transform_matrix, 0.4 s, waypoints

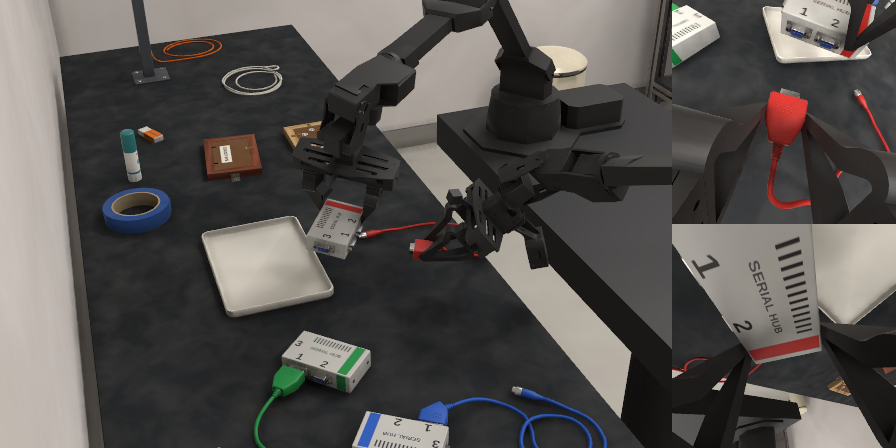R 490 -212 99, -2 -28 -96, 82 -56 14, 59. L 398 -99 74, 70 -31 -64, -41 -91 -1, 32. Camera 811 897 773, -23 -82 -52, -96 29 -4
right matrix: 0.573 0.819 -0.024 0.490 0.782 -0.556 -0.283 -0.212 -0.245 0.144 -0.959 0.099; gripper: 0.059
left matrix: 0.579 -0.411 0.704 0.398 -0.271 -0.912 -0.309 -0.099 0.769 -0.012 -0.639 0.074; gripper: 0.032

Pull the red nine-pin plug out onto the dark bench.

right matrix: 0.575 0.818 -0.025 0.490 0.781 -0.557 -0.283 -0.212 -0.245 0.143 -0.959 0.099; gripper: 0.055
left matrix: 0.626 -0.452 0.635 0.434 -0.347 -0.891 -0.292 -0.095 0.699 -0.037 -0.715 0.047; gripper: 0.028
